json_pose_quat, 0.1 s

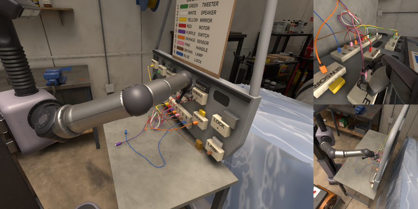R 644 -345 296, 54 -43 -72, 47 87 -17, 4, tips 15 27 91, 15 49 92, 5 38 53, -8 36 48. Base. Camera -62 -671 673, 69 55 -48, 63 -77 3
{"arm": {"position": [0.644, -0.345, 0.296], "rotation": [0.334, 0.197, 0.907, -0.166], "gripper": 0.004, "thumb": [0.015, 0.027, 0.091], "index": [0.015, 0.049, 0.092], "middle": [0.005, 0.038, 0.053], "ring": [-0.008, 0.036, 0.048]}, "base": [0.000, 0.000, 0.000]}

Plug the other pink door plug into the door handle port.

{"arm": {"position": [0.646, -0.346, 0.297], "gripper": 0.000, "thumb": [0.018, 0.049, 0.076], "index": [0.020, 0.028, 0.076], "ring": [-0.008, 0.035, 0.048]}}
